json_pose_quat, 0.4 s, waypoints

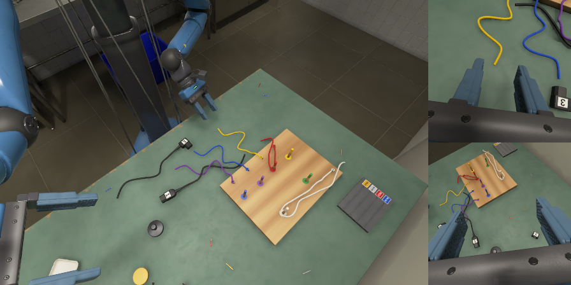R 691 -103 416, 8 81 -58, 100 -10 0, 94. L 308 220 84, 62 33 -72, 46 -89 0, 43. Base. Camera 811 56 762, -48 17 -86, 38 92 -3
{"right": {"position": [0.691, -0.103, 0.416], "rotation": [0.308, -0.658, -0.597, -0.339], "gripper": 0.094}, "left": {"position": [0.308, 0.220, 0.084], "rotation": [0.091, -0.900, -0.221, -0.365], "gripper": 0.043}, "base": [0.000, 0.000, 0.000]}

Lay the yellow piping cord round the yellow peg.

{"right": {"position": [0.691, -0.104, 0.416]}, "left": {"position": [0.365, 0.247, 0.019], "rotation": [0.080, -0.907, -0.195, -0.363], "gripper": 0.029}}
